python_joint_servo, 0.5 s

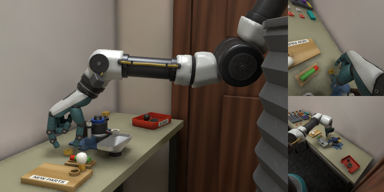R joints 17 12 76 18 -57 -10, 540 -312 33, 0 0 -100, 100 10 0, 19, tips 15 23 124, 15 71 125, 6 43 74, -10 41 66, -21 39 60. Torso joints 452. Base. Camera 349 397 284, -1 -98 -18, -100 1 0
arm.servo_j([0.303, 0.213, 1.331, 0.306, -0.997, -0.175])
arm.gripper.move(0.019)
arm.move_thumb(0.015, 0.023, 0.124)
arm.move_index(0.015, 0.071, 0.125)
arm.move_middle(0.006, 0.043, 0.074)
arm.move_ring(-0.010, 0.041, 0.066)
arm.move_little(-0.021, 0.039, 0.060)
torso.move(0.452)
base.move(0.000, 0.000, 0.000)

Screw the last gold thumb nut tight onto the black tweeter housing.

arm.servo_j([0.297, 0.211, 1.285, 0.317, -0.949, -0.197])
arm.move_middle(0.006, 0.044, 0.074)
arm.move_little(-0.021, 0.039, 0.059)
